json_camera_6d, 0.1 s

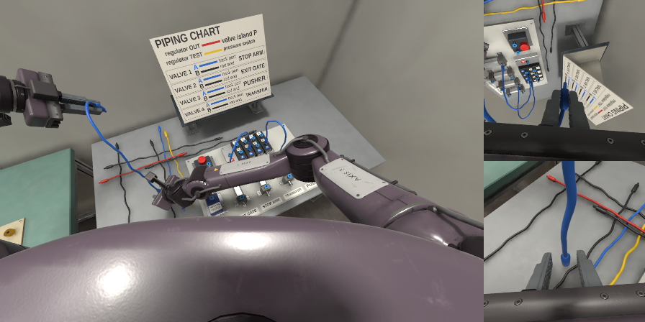R -313 117 661, -68 11 73, 35 -83 44, 35. L -389 -142 458, 50 -9 86, -35 -93 10, 11. Base. Head 0 62. Camera 1564, 0 -47 -88
{"right": {"position": [-0.313, 0.117, 0.661], "rotation": [-0.650, -0.552, -0.521, 0.346, -0.826, 0.444], "gripper": 0.035}, "left": {"position": [-0.389, -0.142, 0.458], "rotation": [-0.791, 0.358, 0.497, -0.355, -0.929, 0.104], "gripper": 0.011}, "base": [0.000, 0.000, 0.000], "head": [0.001, 1.081]}

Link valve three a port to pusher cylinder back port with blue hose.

{"right": {"position": [-0.318, 0.115, 0.662], "rotation": [-0.650, -0.552, -0.522, 0.346, -0.827, 0.443], "gripper": 0.032}, "left": {"position": [-0.389, -0.141, 0.458], "rotation": [-0.790, 0.358, 0.497, -0.355, -0.929, 0.105], "gripper": 0.000}, "base": [0.000, 0.000, 0.000], "head": [-0.001, 1.082]}
